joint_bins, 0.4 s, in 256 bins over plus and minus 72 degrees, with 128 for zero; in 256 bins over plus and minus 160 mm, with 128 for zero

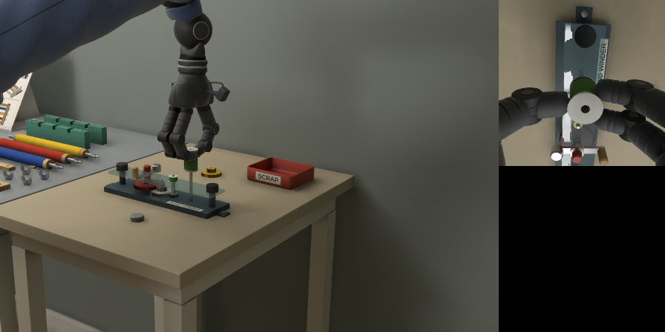R joints 126 34 -121 111 -73 26 -26, 704 -183 109, -4 -2 -100, -99 -15 4, 21, tips 0 -22 158, 15 21 160, -15 21 160. Torso joints 547. Base. Camera -244 -1187 506, 72 64 -29, 67 -74 2

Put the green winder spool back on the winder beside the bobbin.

125 128 126 129 131 124 130 10 128 128 128 128 128 128 128 128 128 128 128 128 128
